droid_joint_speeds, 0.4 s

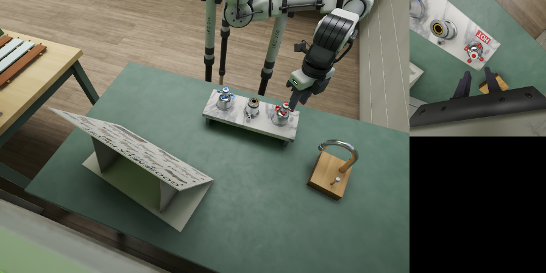R joints -100 102 74 114 72 99 115, 561 280 199, 1 0 -100, -75 66 -1, 32. Torso joints 588. Base. Camera 1085 178 719, -51 -19 -84, -35 94 0

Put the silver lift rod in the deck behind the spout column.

[0.36, 0.03, 0.13, -0.84, 0.14, 0.10, 0.51, 0.71, 0.000, 0.000, 0.000, 0.000]
